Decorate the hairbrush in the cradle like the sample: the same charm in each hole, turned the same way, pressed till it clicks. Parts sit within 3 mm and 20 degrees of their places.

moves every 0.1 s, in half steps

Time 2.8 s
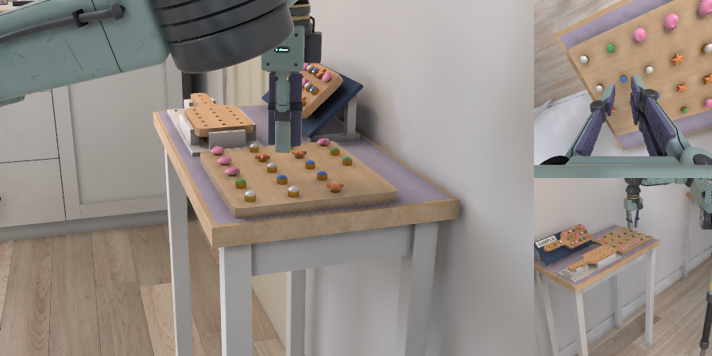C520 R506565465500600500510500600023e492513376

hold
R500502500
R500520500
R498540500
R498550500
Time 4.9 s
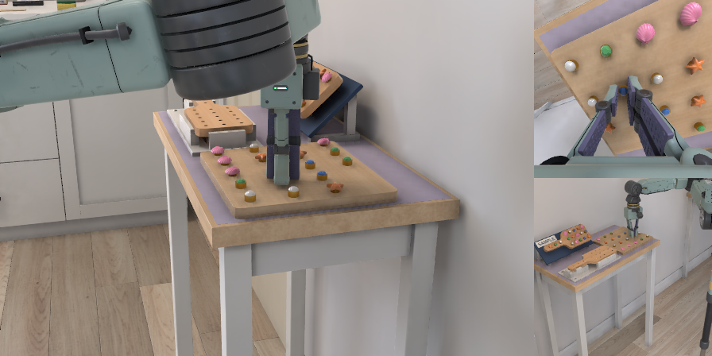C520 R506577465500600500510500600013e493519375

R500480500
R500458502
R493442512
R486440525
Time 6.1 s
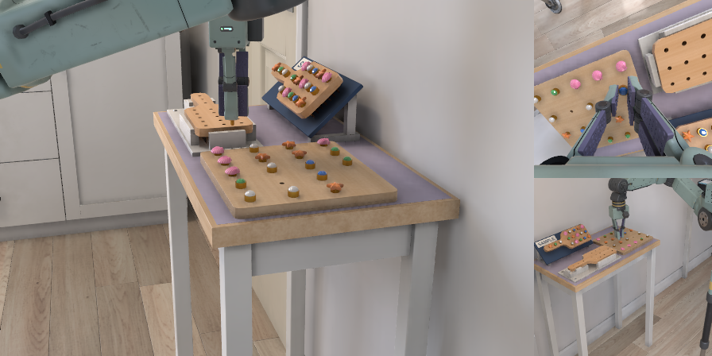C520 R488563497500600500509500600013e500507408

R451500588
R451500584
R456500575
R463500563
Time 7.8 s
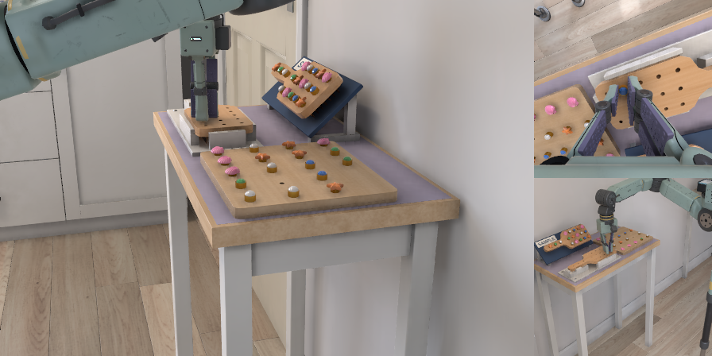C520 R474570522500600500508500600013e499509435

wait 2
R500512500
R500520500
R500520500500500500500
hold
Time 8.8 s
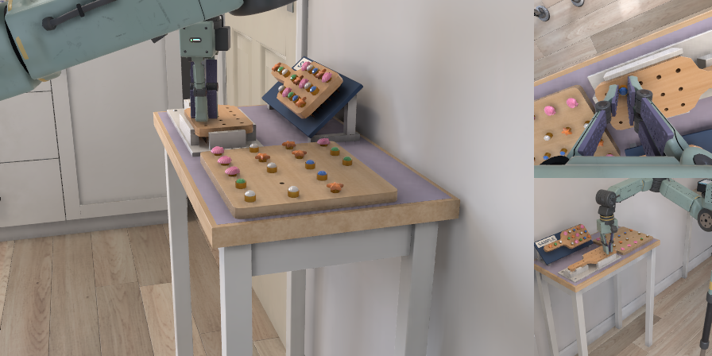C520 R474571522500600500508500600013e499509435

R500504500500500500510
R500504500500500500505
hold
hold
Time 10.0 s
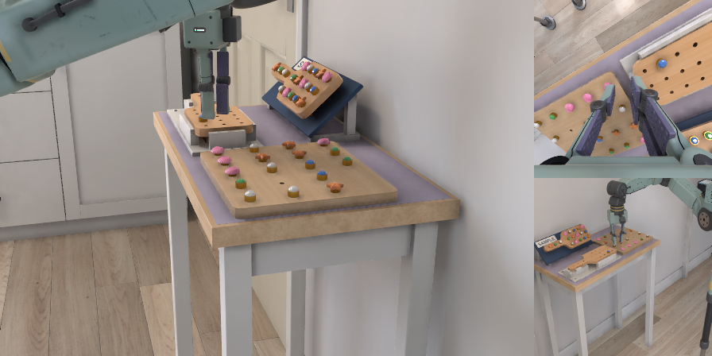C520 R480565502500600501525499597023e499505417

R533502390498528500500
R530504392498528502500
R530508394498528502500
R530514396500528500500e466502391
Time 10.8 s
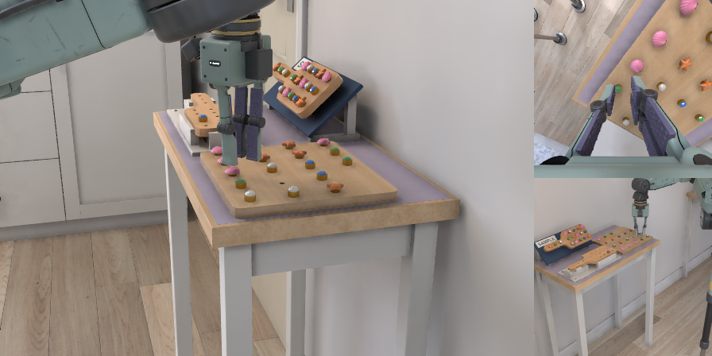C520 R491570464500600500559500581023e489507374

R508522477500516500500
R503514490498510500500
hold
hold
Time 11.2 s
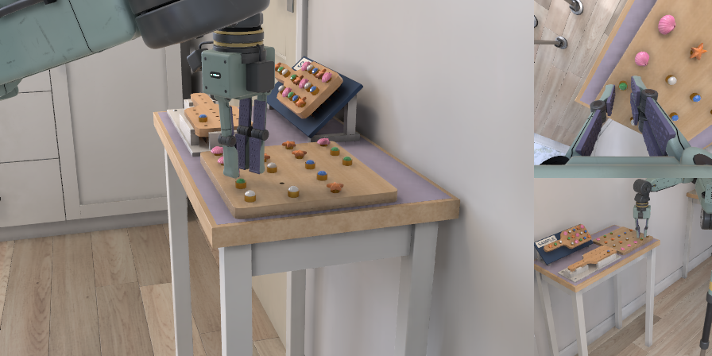C520 R492573461500600500566500576023e487508371

hold
R500512500
R500522500
R500524500
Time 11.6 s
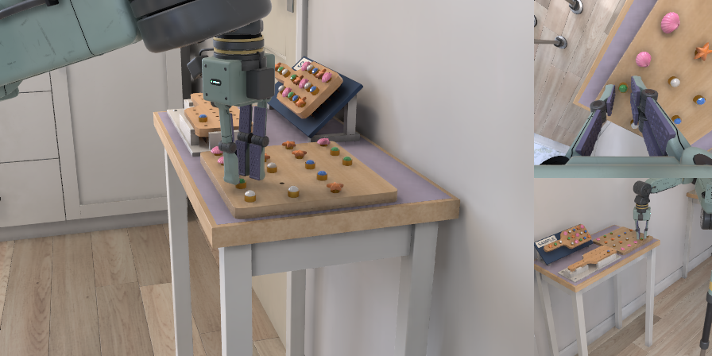C520 R492575461500600499565500576023e488509371

R500516500
R500508500
hold
hold
R500500500500500500477
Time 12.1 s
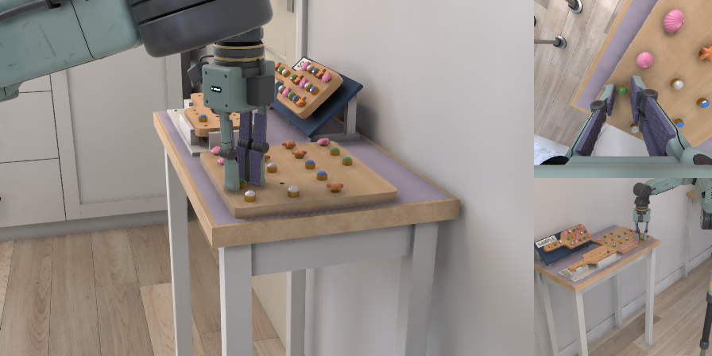C520 R492577461500600500565500576023e488510371

hold
hold
hold
hold
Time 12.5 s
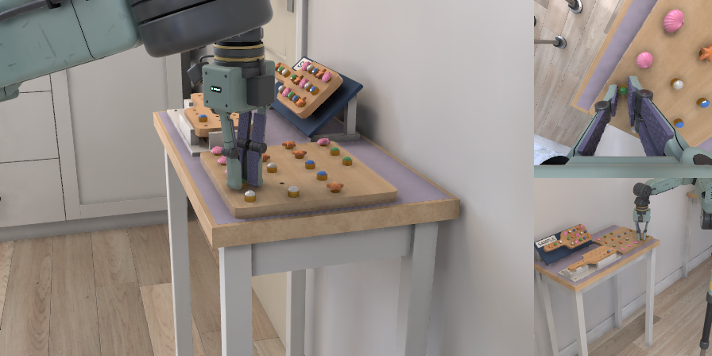C520 R492577461500600500565500576013e488510371

hold
hold
hold
hold
hold
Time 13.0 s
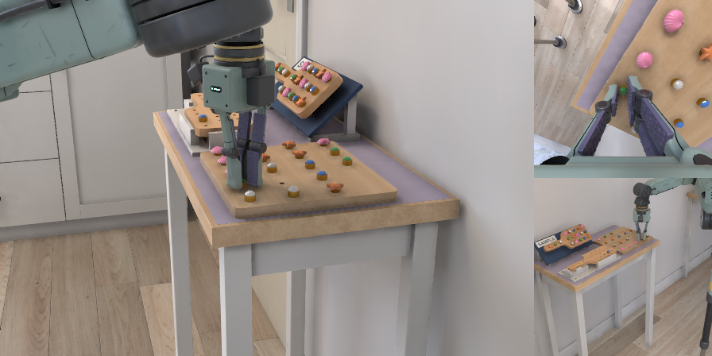C520 R492577461500600500565500576013e488510371

R500480500
R500456504
R495440516
R490440531
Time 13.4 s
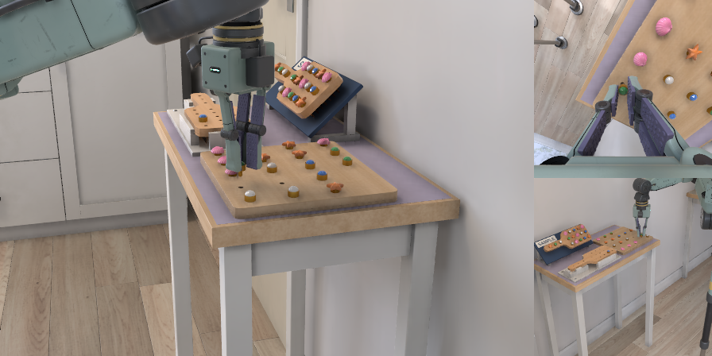C520 R492570462500600500565500576013e487507372

R483456561e528488556
R475476586e548512586
R470492602
R470498602
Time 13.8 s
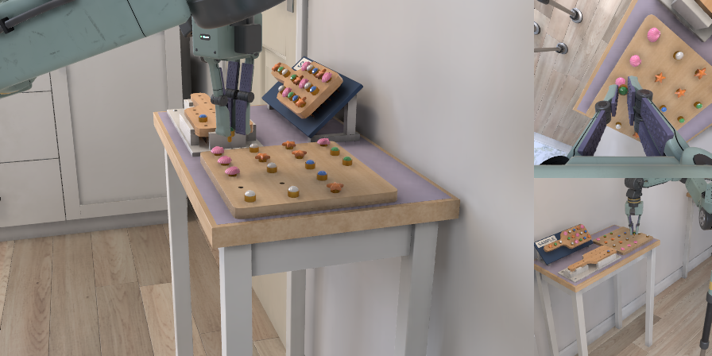C520 R487563478500600499565501576013e495506389

R470498604
R470500602
R470502602
R470500602e510514605
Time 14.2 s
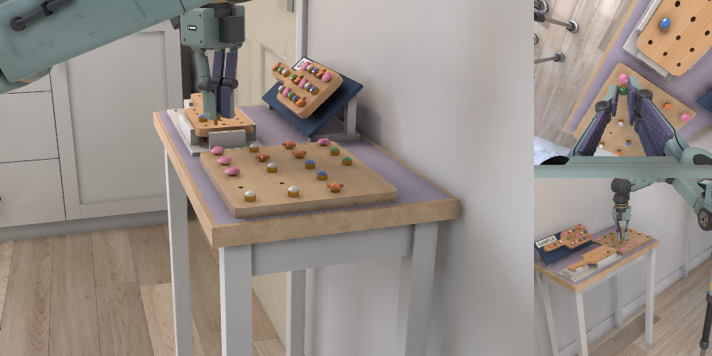C520 R481563497500600499565501576013e499503412

R470500602e510534607
R470502602
R473502590
R478500573
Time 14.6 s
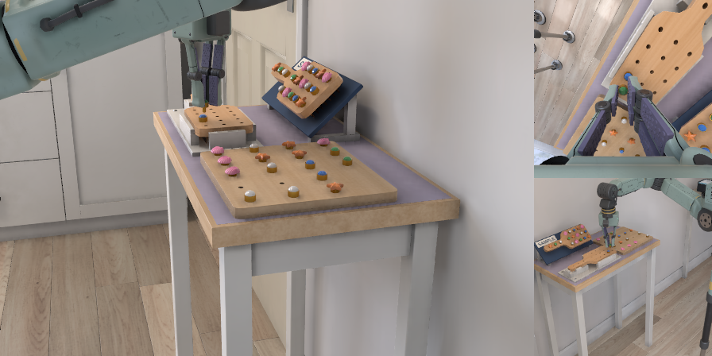C520 R474563520500600499565501576013e498508434

R486498553
R492500531
R497500514
R500500504502500500500
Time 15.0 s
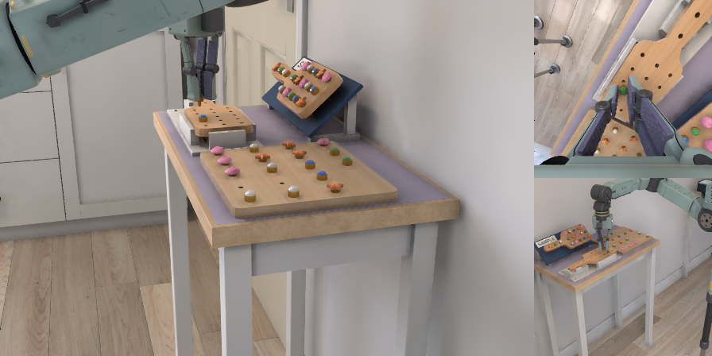C520 R472563528500600499565500576013e496508441

hold
hold
R500514498
R500528498
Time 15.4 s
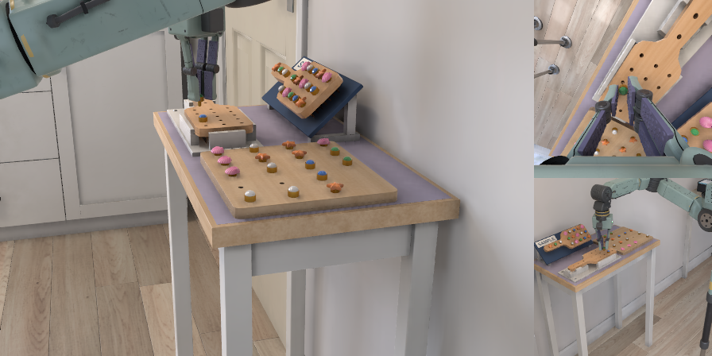C520 R472564528500600500565500576013e497508441

R500530498
R500520500
R500516500
R500516500
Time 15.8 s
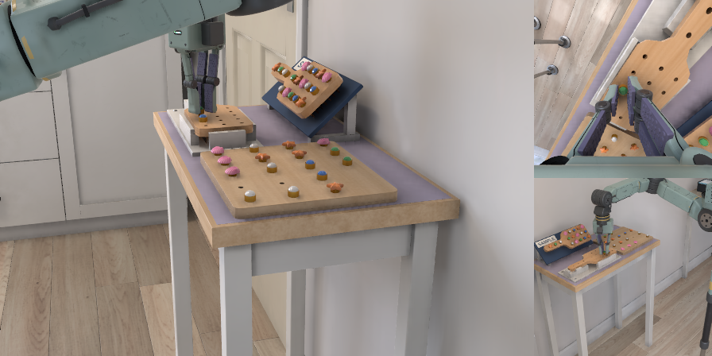C520 R472569528500600500565500576013e497510441

R500520500
R500522500
R502524500
R502520500
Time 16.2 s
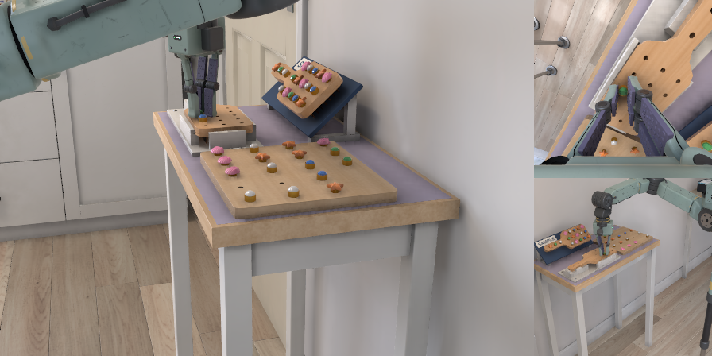C520 R472571528500600501565499576013e498511441

R502512500
R502504500
R502502498
hold
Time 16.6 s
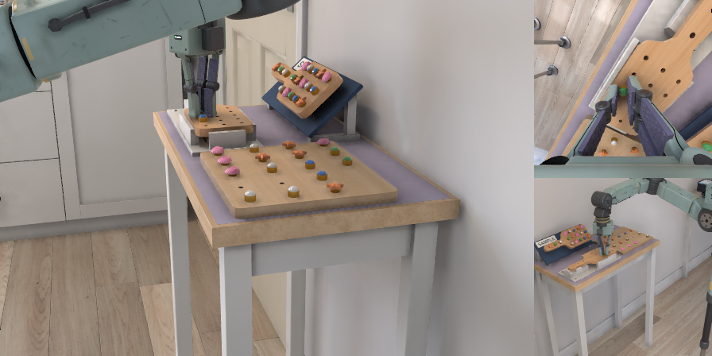C520 R472571528500600500565500576012e498511441

hold
hold
R500502500500500500510
R500502500500500500505
hold
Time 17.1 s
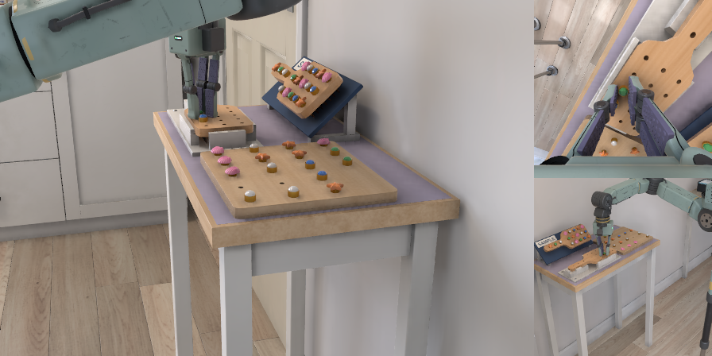C520 R472571528500600500565500576018e498511441

hold
R500490500
R500476500
R504474502
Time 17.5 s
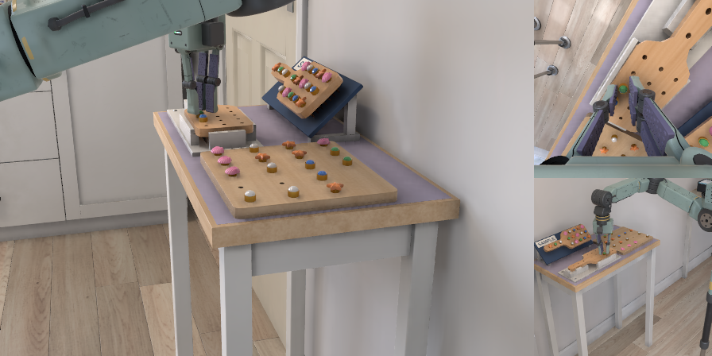C520 R472568528500600500565500576018e497510441

R507484509
R507496511
hold
hold
R500500500500500500482
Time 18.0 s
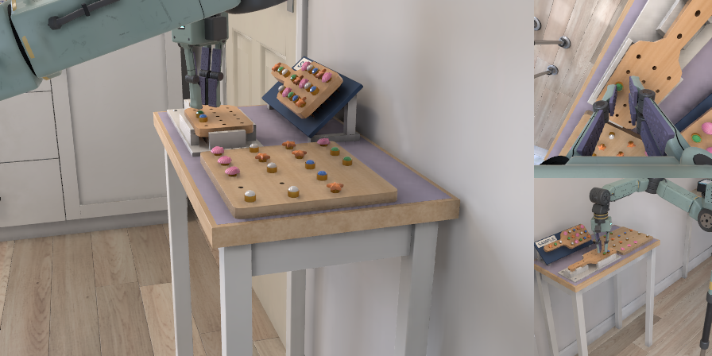C520 R473567529500600500565500576018e497510442

hold
hold
hold
hold
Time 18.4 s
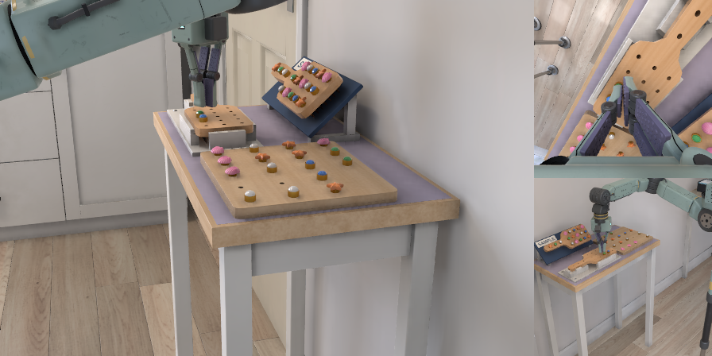C520 R473567529500600500565500576001e497510442

hold
R500502500
R500508500
R500516500
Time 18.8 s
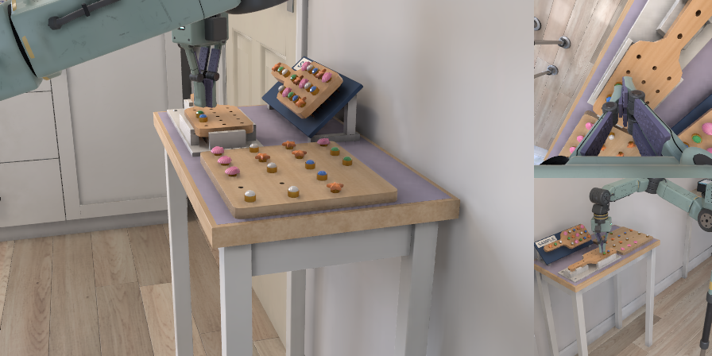C520 R473567529500600500565500576000e497510442

R500514500
hold
hold
R500512500
R500522500
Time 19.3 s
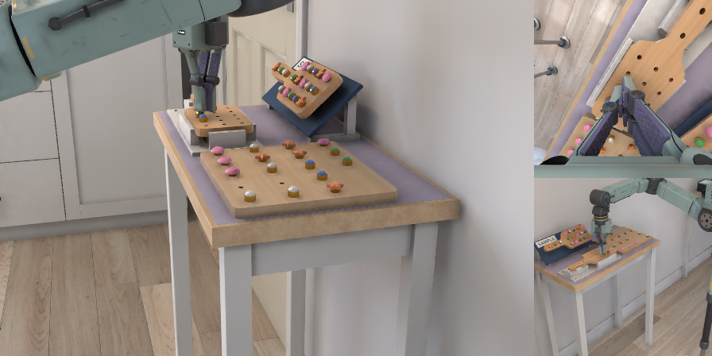C520 R473569529500600500565500576000e497511442

R500522500
R500520500
R500512500
R500504500
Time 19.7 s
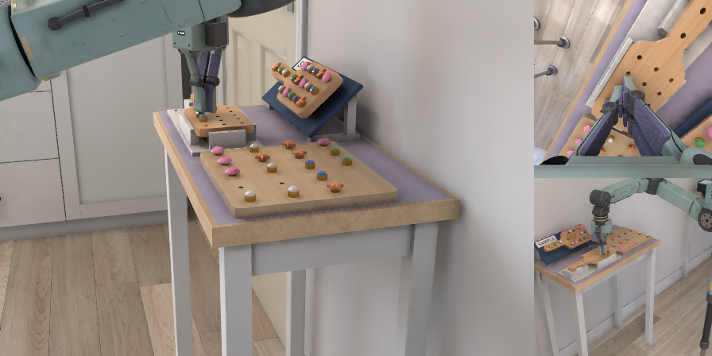C520 R473569529500600500565500576000e497511442

R500502500
hold
hold
R500492500
R500480496500498500530
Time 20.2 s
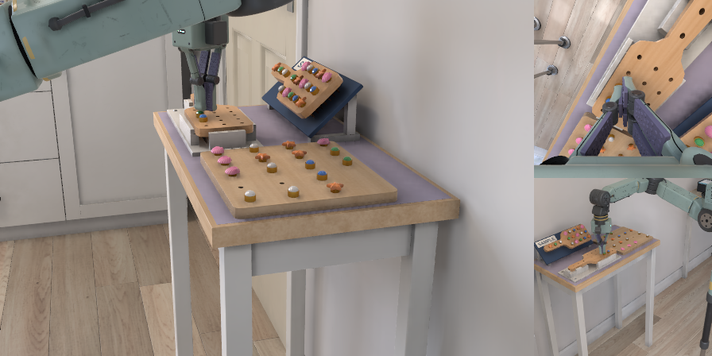C520 R473569529500600500565500576000e497510442

R506476472500490498500
R514480445500480498500
R522490421500472500500
R525498408500468502500
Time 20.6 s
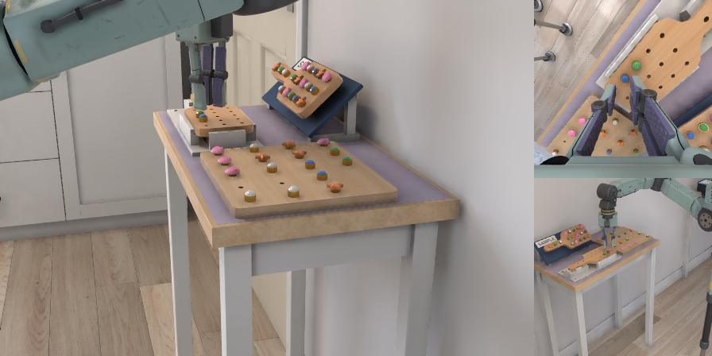C520 R476565517500600501553499585026e499509432

R525504406498466500500
R525510406498464500500
R520524423498464500500
R514536447498466502500
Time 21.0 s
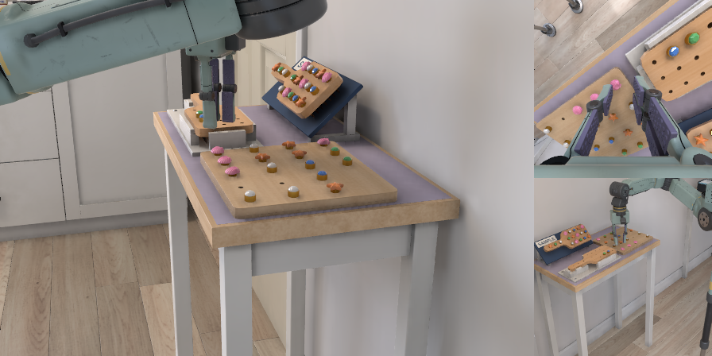C520 R481568500501600501530499595030e502512413

R506538470498472502500
R503528488500480500500
R500516496
hold
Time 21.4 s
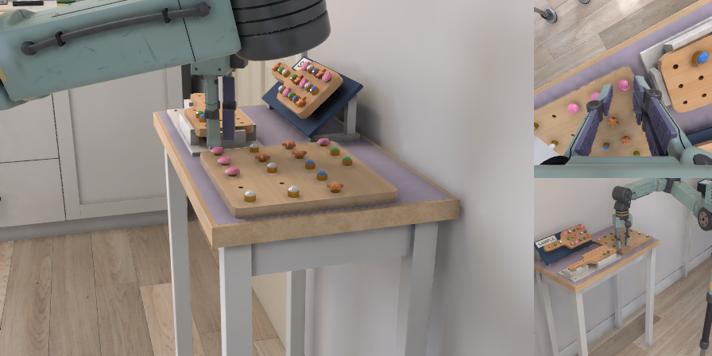C520 R482573497500600500518500598030e502517409

hold
hold
R500512500
R502522500
R502524500
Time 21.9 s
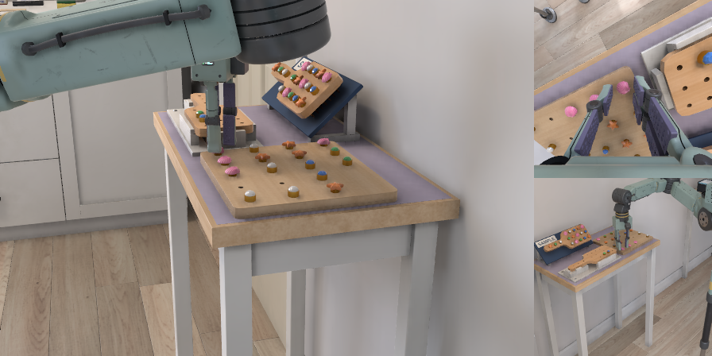C520 R482576497500600500518500598030e503518409

R500516500
R498508500
hold
hold
R500500500500498500470
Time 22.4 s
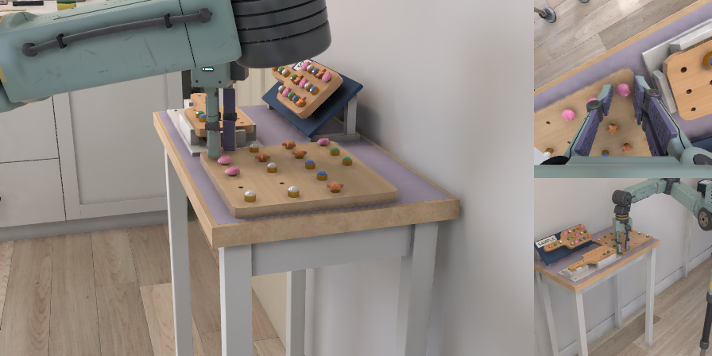C520 R482577497500600500518500598030e503519409

hold
R500500500500500500500
hold
hold
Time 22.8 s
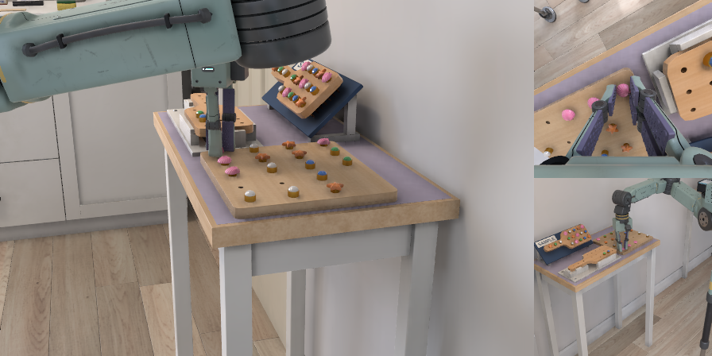C520 R482577497500600500518500598020e503519409

hold
hold
hold
hold
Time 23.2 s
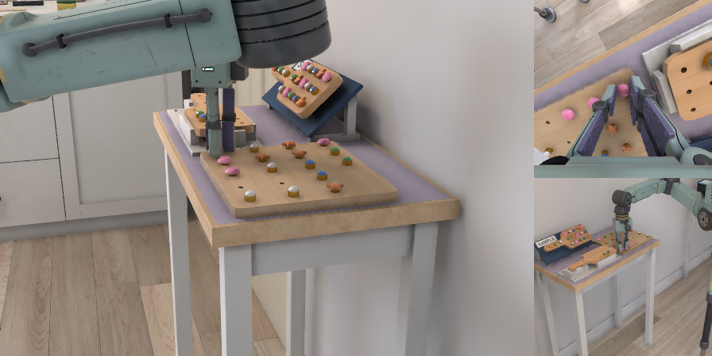C520 R482577497500600500518500598018e503519409

hold
R500480500
R500458502500502500500
R497442510500510500500
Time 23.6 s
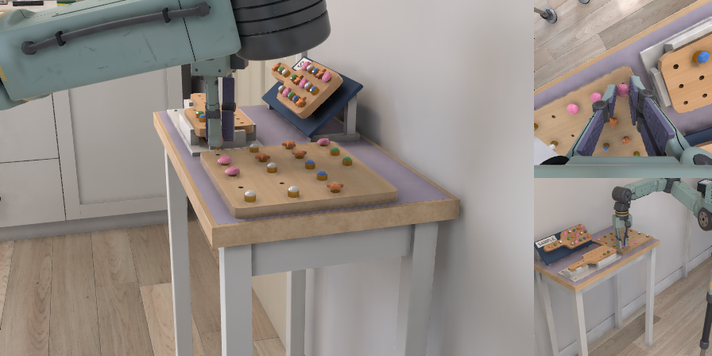C520 R482572497500600500519500598018e502517409

R494440520500522500500
R486448545500530500500
R479462569500536500500
R473480584498538500500
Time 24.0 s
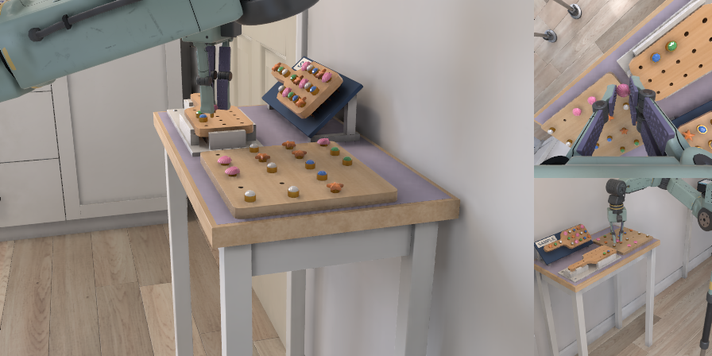C520 R478562508500600500541500591018e501510418

R473494586500538500500
R473500588502536500500
R475502586502536500500
R478502577502538500500
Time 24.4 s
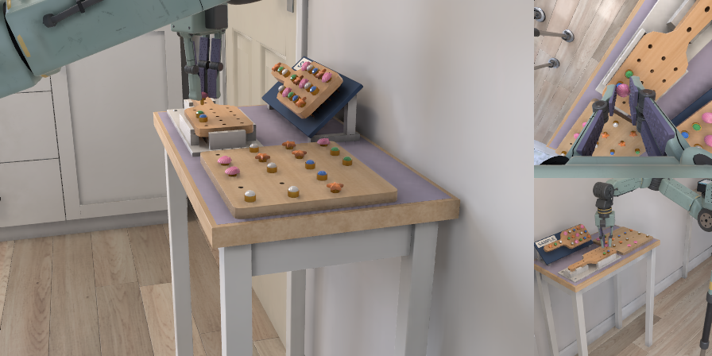C520 R474562524500600499561501580018e497506437

R481500565502536498500
R486500545502530498500
R490500529502522500500
hold
